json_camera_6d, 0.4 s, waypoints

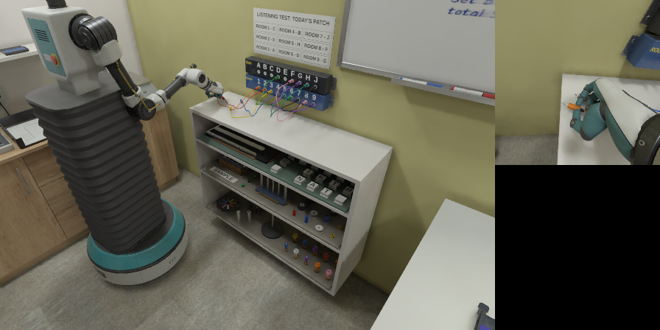R -180 -372 1681, -12 49 87, 90 -32 30, 0, tips 18 35 106, 20 56 108, 6 44 64, -10 41 58, -21 40 52. Base. Camera 1549, -3 -81 -58
{"arm": {"position": [-0.180, -0.372, 1.681], "rotation": [-0.424, -0.814, 0.397, 0.898, -0.319, 0.304], "gripper": 0.000, "thumb": [0.018, 0.035, 0.106], "index": [0.020, 0.056, 0.108], "middle": [0.006, 0.044, 0.064], "ring": [-0.010, 0.041, 0.058], "little": [-0.021, 0.040, 0.052]}, "base": [0.000, 0.000, 0.000]}

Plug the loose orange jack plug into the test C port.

{"arm": {"position": [-0.108, -0.393, 1.605], "rotation": [-0.125, -0.855, 0.503, 0.992, -0.121, 0.041], "gripper": 0.000, "thumb": [0.019, 0.043, 0.102], "index": [0.020, 0.048, 0.103], "middle": [0.006, 0.045, 0.062], "ring": [-0.010, 0.042, 0.056], "little": [-0.021, 0.041, 0.051]}, "base": [0.000, 0.000, 0.000]}
